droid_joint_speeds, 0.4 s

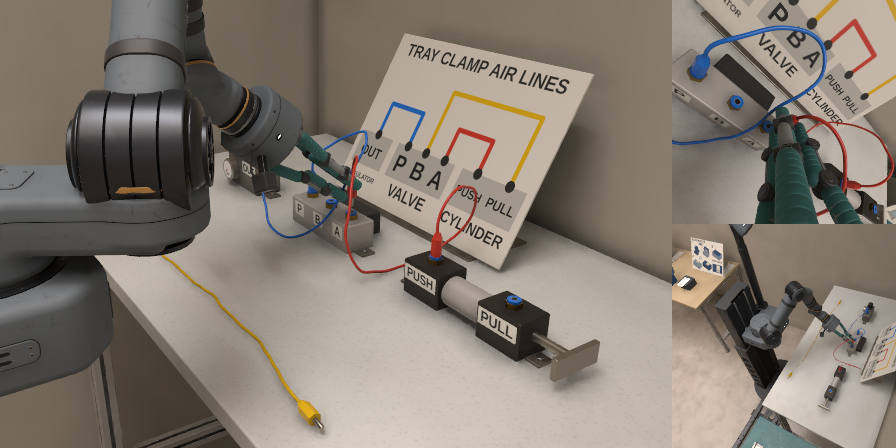R joints 31 -92 37 124 -115 52 52, 577 178 951, 78 -3 -63, 63 -2 78, 17. Torso joints 759. Camera -9 -689 1334, 51 77 -39, 84 -55 0

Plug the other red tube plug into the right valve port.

[-0.01, -0.03, 0.06, -0.01, -0.03, 0.08, 0.01, 1.00, 0.000]
